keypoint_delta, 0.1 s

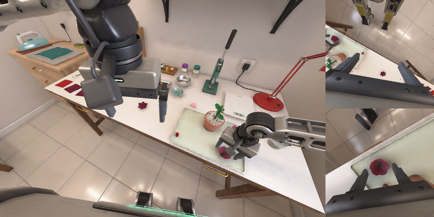R 278 477 172, 0 100 1, -76 -1 65, 68. L -61 196 156, 0 100 0, -99 0 12, 110. Base. Camera 1307, 0 75 66, 100 0 0

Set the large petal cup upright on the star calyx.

R501516501497500501503500495 L500500500 B500500500
